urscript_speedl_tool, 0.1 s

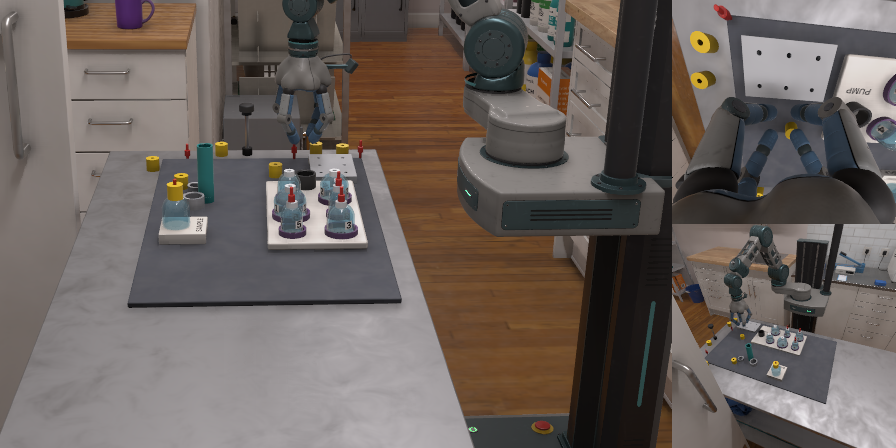R -56 649 2079, 0 100 -1, -59 -1 -81, 32, tips 0 -26 157, 26 0 157, 0 26 158, -26 0 157. Camera 743, 1 38 93, 100 -2 0

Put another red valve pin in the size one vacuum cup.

speedl(in_tool([-0.168, -0.142, 0.033, 0.00, 0.00, 0.00]), a=5)
rq_move(203)
set_thumb([0.000, 0.000, 0.000])
set_index([0.000, 0.000, 0.000])
set_middle([0.000, 0.000, 0.000])
set_ring([0.000, 0.000, 0.000])
